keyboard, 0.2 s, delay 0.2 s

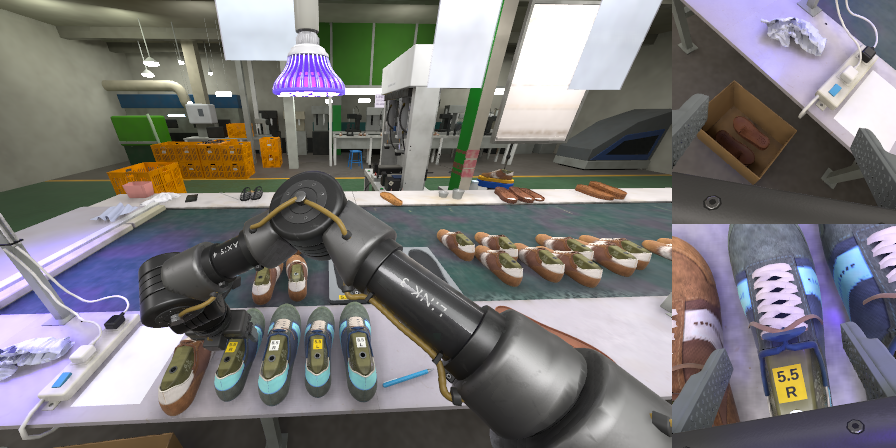R -245 490 376, -2 92 40, 100 0 4, 84. L -620 306 46, -42 62 66, 82 -6 57, 110. Base. Head -24 26. Camera 578, 0 44 90, 100 0 0

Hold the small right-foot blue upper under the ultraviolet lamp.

R> f12 w2
